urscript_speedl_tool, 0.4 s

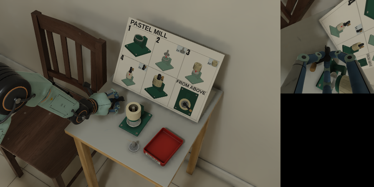R -102 1069 808, 49 60 63, 87 -41 -28, 14, tips 0 -15 145, 13 8 145, -14 7 145. Base. Camera 1128, 0 79 62, 100 0 0

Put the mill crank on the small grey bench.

speedl(in_tool([-0.028, -0.020, 0.024, 0.00, 0.01, 0.01]), a=5)
rq_move(255)
set_thumb([0.000, -0.008, 0.005])
set_index([0.012, 0.005, 0.007])
set_middle([-0.010, 0.005, 0.005])
set_base([0.000, 0.000, 0.000])
